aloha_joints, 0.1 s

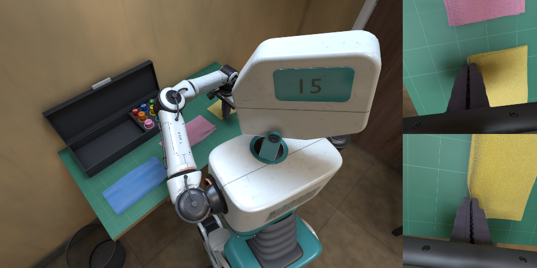R joints 100 53 -99 87 -80 86 -72, 514 -307 798, 2 9 -100, 96 26 4, 2. L joints 109 -8 -109 71 -67 72 -1, 461 -113 799, 6 -7 -100, 96 26 4, 2. Torso joints 199. Base. Camera -184 317 1646, 56 -26 -79, -44 -90 -2
[1.902, -0.134, -1.901, 1.243, -1.171, 1.256, -0.026, 0.02, 1.752, 0.932, -1.729, 1.520, -1.394, 1.499, -1.260, 0.02, 0.199, 0.000, 0.000, 0.000]

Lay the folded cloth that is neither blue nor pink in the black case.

[1.922, -0.124, -1.883, 1.237, -1.162, 1.275, -0.037, 0.02, 1.770, 0.923, -1.712, 1.495, -1.374, 1.528, -1.272, 0.02, 0.199, 0.000, 0.000, 0.000]
